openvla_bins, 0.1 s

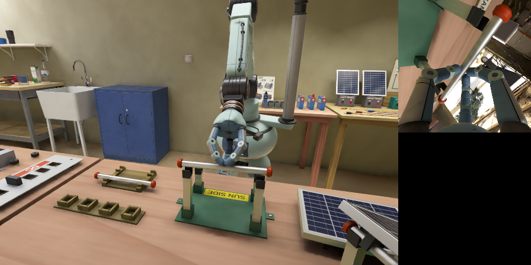R 63 75 520, -20 83 -52, -16 -55 -82, 10, tips 0 -18 146, 8 8 143, -8 8 143. Base. Camera 416, 1 -95 -32

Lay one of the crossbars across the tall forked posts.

128 128 128 128 128 129 0 128 128 128 128 128 128 128 128 128 128 128 128
